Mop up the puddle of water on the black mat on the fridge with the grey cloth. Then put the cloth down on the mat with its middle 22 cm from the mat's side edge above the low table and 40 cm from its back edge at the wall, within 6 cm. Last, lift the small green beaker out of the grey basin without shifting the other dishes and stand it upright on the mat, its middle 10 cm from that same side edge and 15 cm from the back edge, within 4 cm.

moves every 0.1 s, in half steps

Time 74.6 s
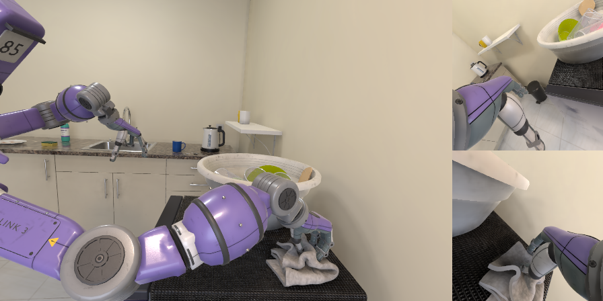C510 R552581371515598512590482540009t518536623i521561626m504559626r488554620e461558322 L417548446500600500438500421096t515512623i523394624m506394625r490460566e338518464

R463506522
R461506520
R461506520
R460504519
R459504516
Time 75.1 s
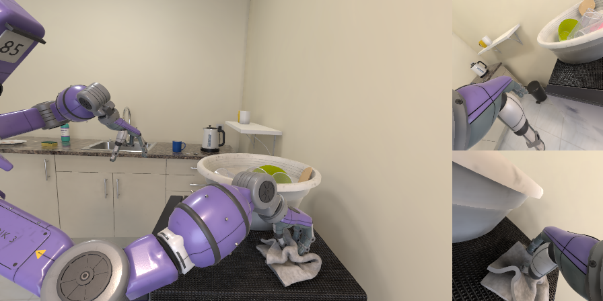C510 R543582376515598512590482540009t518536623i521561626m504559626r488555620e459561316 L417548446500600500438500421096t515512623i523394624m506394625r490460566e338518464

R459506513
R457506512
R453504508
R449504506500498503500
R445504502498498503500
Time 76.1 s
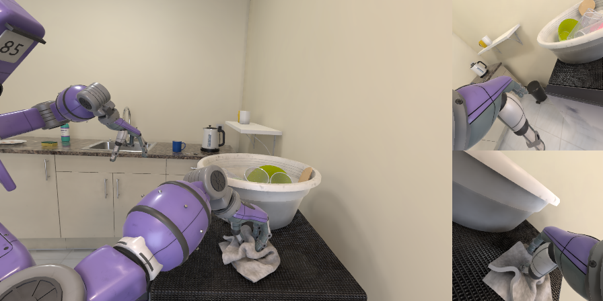C510 R517582378513599510589484543009t518536623i521561626m504559626r488555620e453560300 L418548446500600500438500421096t515512623i523394624m506394625r490460566e338518464

R416506516495496506500
R410506523494496508500
R410506533495496509500
R413506543495494509500
R419506551494494508500
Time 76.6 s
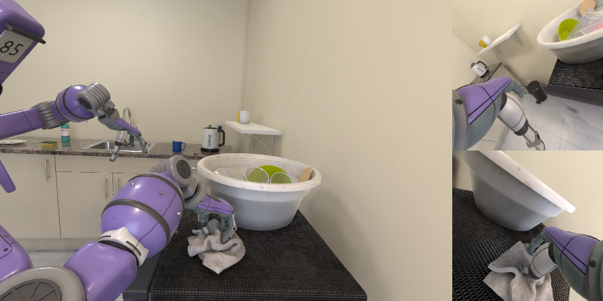C510 R496582385509599506588489547009t519536623i520561626m504558625r488555620e453560299 L417548446500600500438500421096t515512623i523394624m506394625r490460566e338518464

R424506557495494506500m501490496
R428504568495494506500
R435504573495494506500
R446504569495496506500
R458506556496496505500t500526489
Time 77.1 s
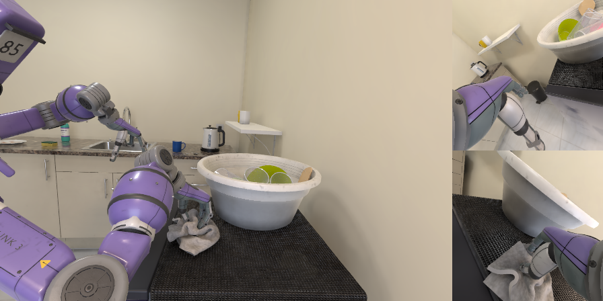C510 R481583400505600502587495550008t519536624i520561625m504557625r488554620e456569317 L417548446500600500438500421096t515512623i523394624m506394625r490460566e338518464

R474506536
R486504517499498504500
Ri500482494
hold
Rm501490496
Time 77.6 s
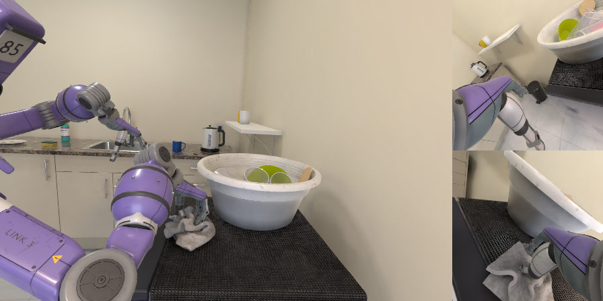C510 R479583403503600502586496551008t519535624i521560626m504557625r488553620e456570323 L417548446500600500438500421096t515512623i523394624m506394625r490460566e338518464

R496506502t499527488i499482493
Rt499525490i499485495
Rt497512497i499500500m500500499r500496497
Rt496489503i500520503m500514503r502486483
Rt495462501i502534501m501537502r502484464
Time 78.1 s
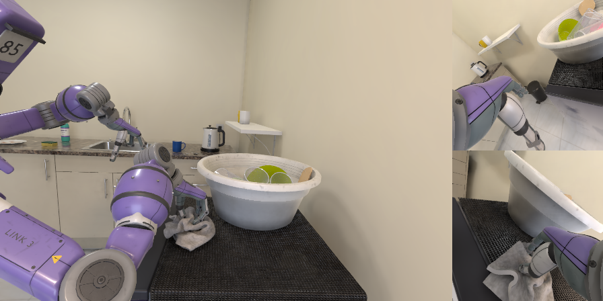C510 R478583403503600502586496551021t518531626i521571628m504565627r489544609e456570323 L417548446500600500438500421096t515512623i523394624m506394625r490460566e338518464

Rt496456499i502532500m502540501r502491457
Rt498463496i502522497r500501469
Rt499476495i501518496m502519497r500502485
Rt499481495i501516495m501517496r500500494
Rt499484495i501512496m501515496r500500496
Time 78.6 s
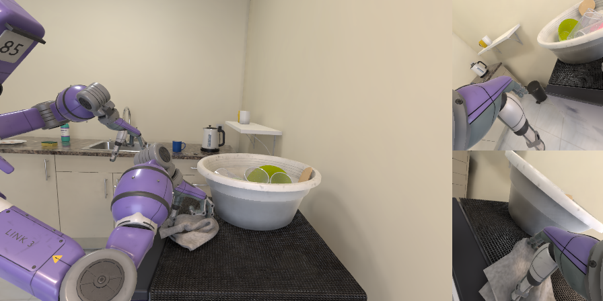C510 R478583404503600502586497551096t515487623i523608623m507606625r490539568e456570323 L417548446500600500438500421096t515512623i523394624m506394625r490460566e338518464

R500504500t499489496i501507497m500511497r500501497
Ri501500500
Rt500499499i500496502m500501500
Rt500502501m500495502
Rt500504501m500493502
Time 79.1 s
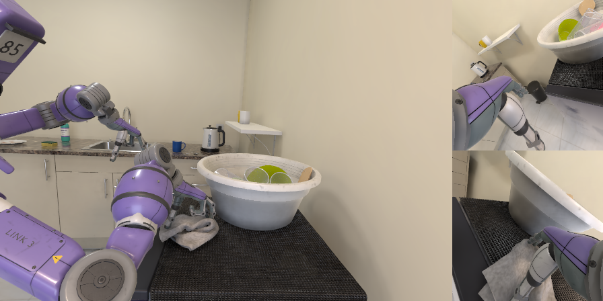C510 R478583404503600502586497551096t515481620i524608624m507611624r490540566e456570323 L417548446500600500438500421096t515512623i523394624m506394625r490460566e338518464

Rt500505502i500497501
Rt500505502
Rt500505502
Rt500504501
Rt500504501
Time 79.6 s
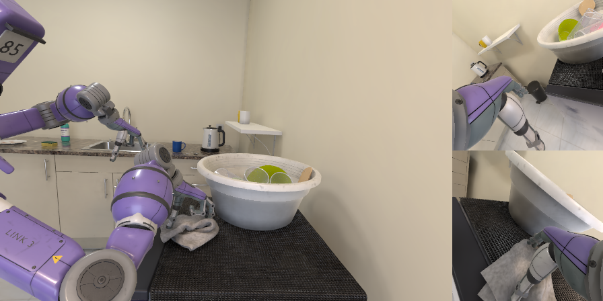C510 R478583404503600502586497551096t515486622i524605624m507607625r490540566e456570323 L417548446500600500438500421096t515512623i523394624m506394625r490460566e338518464

R500500500t500506502i500498500m500499500
R498492499t500510502i500490501m500493500
R494478495t500514502i500485501m500487500
R486460489501500498500t500514501i500493500m500487500
R474446482i500495500m500494500e510476497
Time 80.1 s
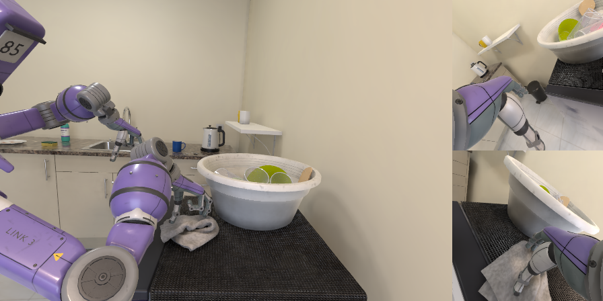C510 R476578402503600502586496551077t515501624i524593625m507594625r490540566e457569323 L417548446500600500438500421096t515512623i523394624m506394625r490460566e338518464

R461436475501500498500t500509501i500494501m500491501e518452484
R450422466502500497500t499511499i500482500m500482500e523426475
R459410471502496497500t500506498i500490500m500489500e523416480
R480398484502494497500t500498499i500502500m500501500e521414496
R500392503t500491499i500511500m500511500e520416513
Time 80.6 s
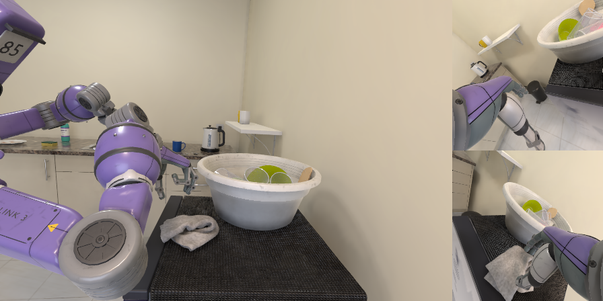C510 R468556396507600505585492553059t515510625i524584626m507584626r490540566e462552320 L417548446500600500438500421096t515512623i523394624m506394625r490460566e338518464

R516394518502498497500e515420530
R532410540505506497500m500504500e512430543
R546436561510516497500e508440555
R558460579511528499500e505450565
R562480587511534499500e501468577
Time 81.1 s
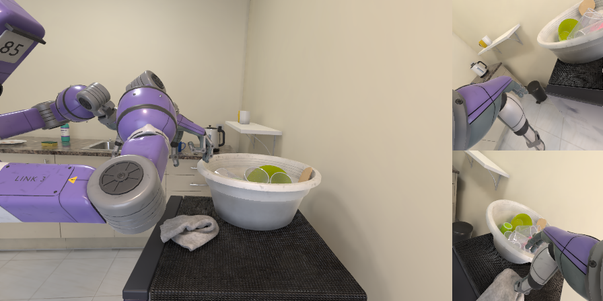C510 R478538410509599509591488541072t515503624i524590626m507590626r490540566e464535331 L417548446500600500438500421096t515512623i523394624m506394625r490460566e338518464

R563492591514536498500e496484586
R564498594514536498500e491492589
R564498594514536498500
R562498592512536497500
R564500594512536497500
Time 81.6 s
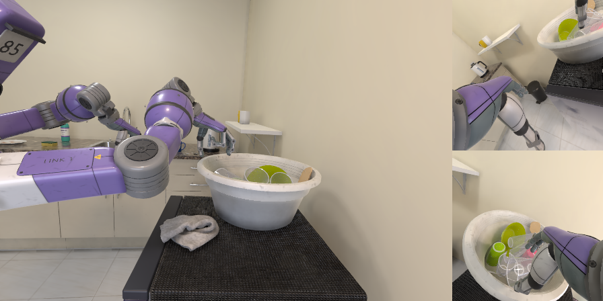C510 R494536434513598516599486509072t515503624i524590625m507590626r490540566e461531355 L417548446500600500438500421096t515512623i523394624m506394625r490460566e338518464

R564506594514536498500
R560526585511530499500
R559550577508522499500
R551570561504514498500
R541582545501506498500
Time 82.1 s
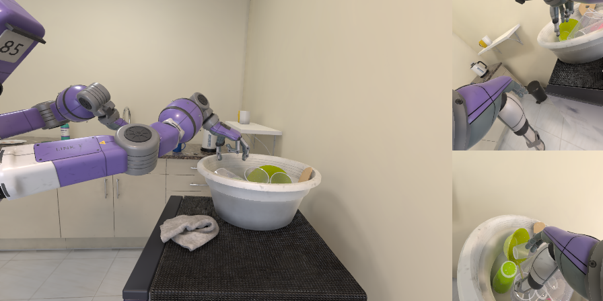C510 R509546452515597519598487488072t515503624i524590626m507590626r490540566e449527379 L417548446500600500438500421096t515512623i523394624m506394625r490460566e338518464

R531578532
R521560522
R513536513500500500500
R505518507
hold
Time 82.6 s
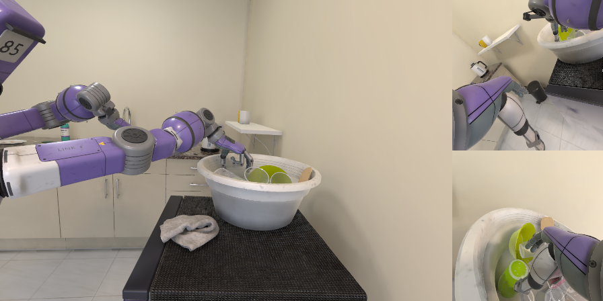C510 R512556456515597519598487488072t515503624i524590625m507590626r490540566e444530386 L417548446500600500438500421096t515512623i523394624m506394625r490460566e338518464

hold
hold
hold
R500502500
R502512501
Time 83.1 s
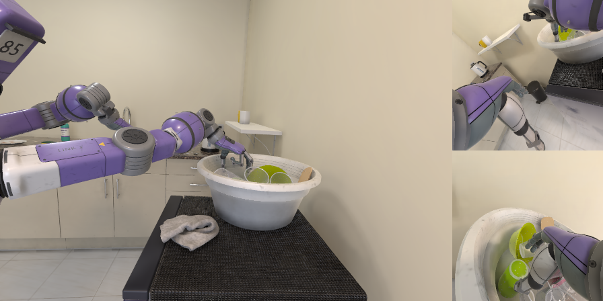C510 R512556456515597519598487488072t515503624i524590625m507590626r490540566e444530386 L417548446500600500438500421096t515512623i523394624m506394625r490460566e338518464

R506524502
R506534502498500499500
R506536502
R504538501
R503534502
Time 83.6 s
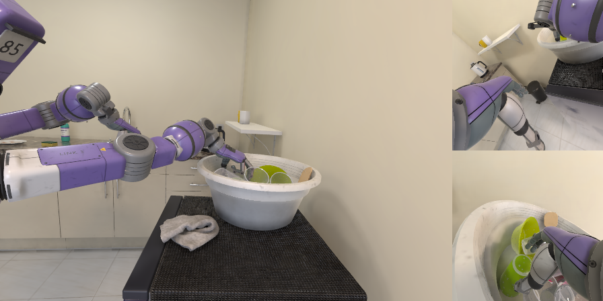C510 R514565457516597518598486488072t515503624i524590626m507590626r490540566e444534386 L417548446500600500438500421096t515512623i523394624m506394625r490460566e338518464

R502532501
R500526503
hold
R500504500
R500500500
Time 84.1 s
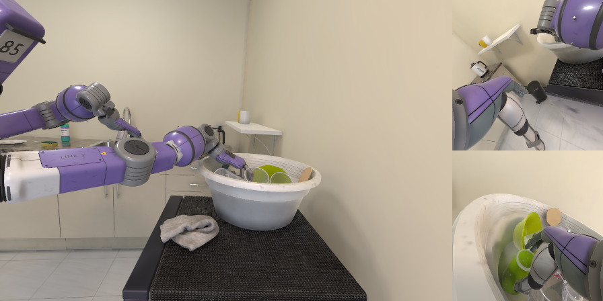C510 R514569457516597518598486488072t515503624i524590626m507590626r490540566e444537386 L417548446500600500438500421096t515512623i523394624m506394625r490460566e338518464

hold
hold
Rt500504500i500498500m500497500
Rt500506500i500496500m500495500
Rt500506500i500495500m500495500
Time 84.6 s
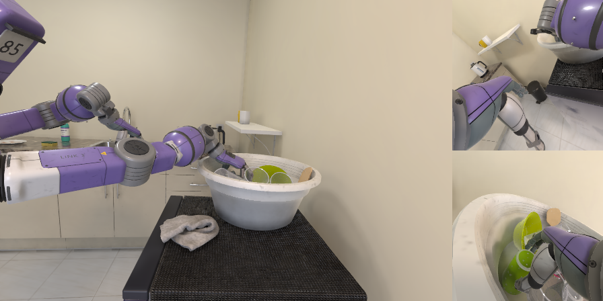C510 R514569457516597518598486488064t515507624i524587625m507586626r490540566e444537386 L417548446500600500438500421096t515512623i523394624m506394625r490460566e338518464

Rt500506500i500495500m500495500
Rt500505500i500495500m500495500
Rt500505500i500495500m500495500
Rt500504500i500495500m500495500
Rt500504500i500495500m500495500
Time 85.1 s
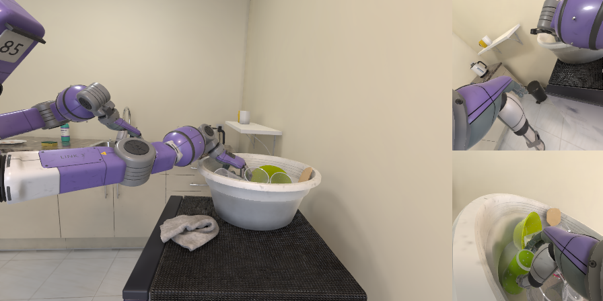C510 R514569457516597518598486488051t515514624i524580626m506579626r490540566e444537386 L417548446500600500438500421096t515512623i523394624m506394625r490460566e338518464

Rt500499500i500495500m500494500
Rt500502500i500499500m500499500
Rt501508500i499498500m500498499r500500499
Rt501515498i499496499m500496498r500500497
Rt501516498i499494499m500494498
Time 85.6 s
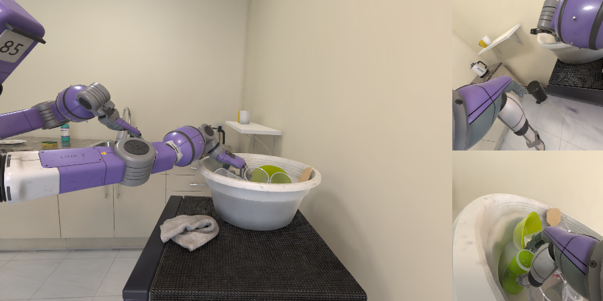C510 R514569457516597518598486488048t515515624i524579625m507578625r490540564e444537386 L417548446500600500438500421096t515512623i523394624m506394625r490460566e338518464

Rt501515498i499492499m500492498r500500497
Ri499491499r500500497
hold
Rr500500497
R500498500 Lt500497501i500506501m500503500
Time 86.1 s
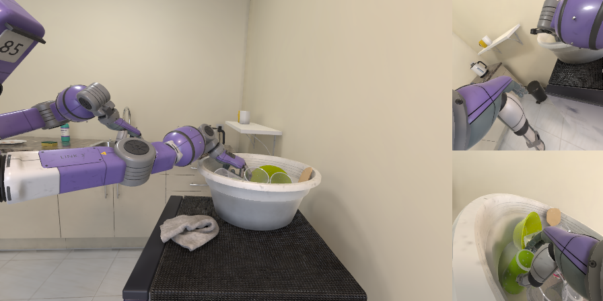C510 R514569457516597518598486488047t515515624i524578625m507577625r490540560e444537386 L417548446500600500438500421096t515512623i523395624m506394625r490460566e338518464

R499490502t500515498i500492499r500501497 L503494502498498496500t500495501m500505500
R496480505 L506488505496496489500m500505500
R492470507501500498500 L511480509490492480500t500496501m500504500
R491466505r500501499 L514474511488488473500t500492502i500504501m500503501r500500499
R491462505501500498500 L517470514486486469500t500498500i501500500m500502500r499500500
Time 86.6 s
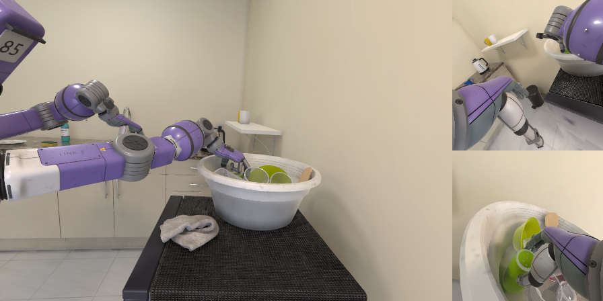C510 R513563458516597519598486488047t514515624i524578625m507577625r490542557e443534387 L421543447515599494444504417087t515503625i523402626m506401626r490460566e336519465

R489460507501500498500 L519468515486486466500r500500501
R488456506501500498500t501515498r499501499 L519468515484484465500t500503499r500500501
R486452504501500498500 L519468515484484465500
R485438503502500497500 L522468515484484465500
R483430499502500497500 L520470513486486466500
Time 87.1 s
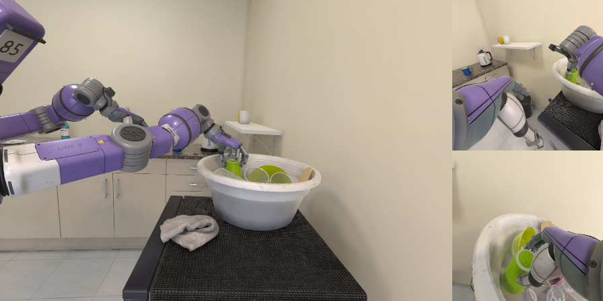C510 R509550460519596520598484488047t514515624i524578625m507577625r489543556e442529387 L427535451546588486458507410090t515506624i524401625m506401625r490460566e332523467

R479416491505500497500 L520470513486486466500
R472408481e517466472 L520468513484484465500
R463404473504498498500e523462465 L521470512484484465500
R451406472502496501500e516466467 L521470512484484465500
R430420478503488510500e514472473 L521468512486484466500
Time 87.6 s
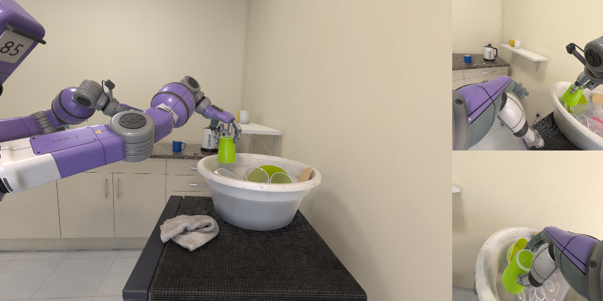C510 R500527454519595524598483489047t514515624i524578625m507577625r489543556e446520381 L433526454572567483472506404090t515506624i524401625m506401625r490460566e330527468

R411440486501482518500 L522472515484484465500
R400460495500476526500 L523472513484486465500
R395470501498474529500 L524470511486486466500
R397480505498474529500 L532478508486486469500
R403484507499476527500 L542488505488488473500
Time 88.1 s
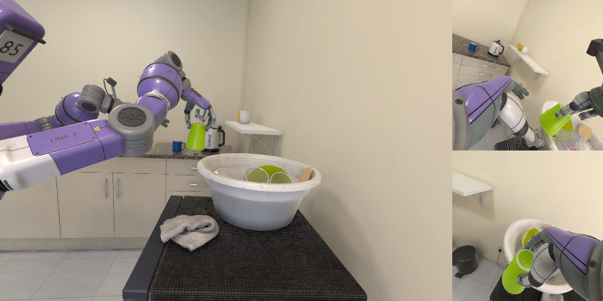C510 R473518454494596525599504510047t514515624i524578625m507577625r489543556e447517379 L441518457590542486485499401090t515506624i524401625m506401625r490460566e333533468

R428488504498480522500t502515498m499493499 L553504501494492482500
R449492503498486516500e493488502 L561516494497496490500
R476496501500492510500e498488499 L563522491
R492498501e501492496 L560522491
Re500496500 L553522494
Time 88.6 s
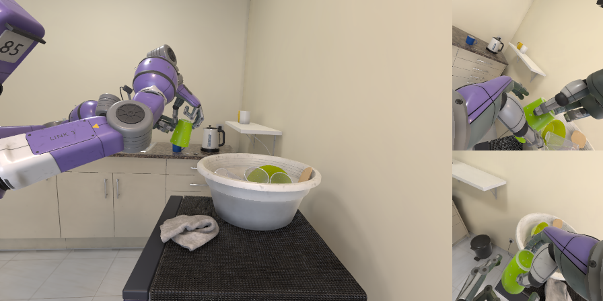C510 R464516454482595524597514518047t515515624i524578625m506577625r489543556e445515380 L456522456592536488488498401090t515506624i524401625m506401625r490460566e344536463

R500500500500500500500 L542518495
L522510497
hold
hold
L500500500
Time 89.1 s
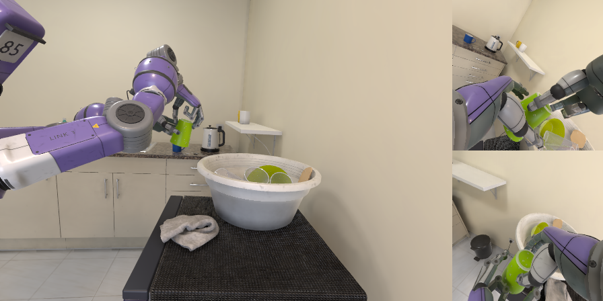C510 R464516454482595524597513518047t515515624i524578625m506577625r489543556e445515380 L460524455593536488488498401090t515506624i524401625m506401625r490460566e349537461

Lt500497500i500503500m500503500
Lt500495500i500505500m500505500
Lt500495500i500505500m500505500
Lt500495500i500505500m500505500
Lt500495500i500505500m500505500
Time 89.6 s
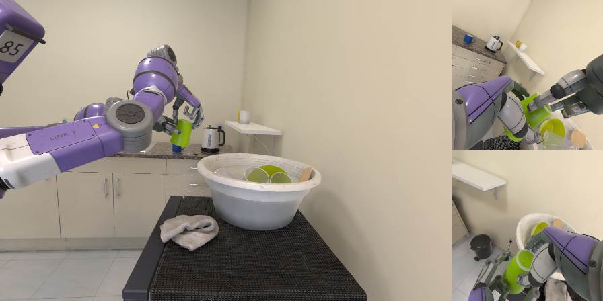C510 R464516454482595524597513518047t515515624i524578625m506577625r489543556e445515380 L460524455593536488488498401076t515499624i524408625m506408625r490460566e349537461

Lt500495500i500505500m500505500
Lt500495500i500505500m500505500
Lt500495500i500505500m500505500
Lt500496500i500505500m500505500
Lt500496500i500505500m500505500
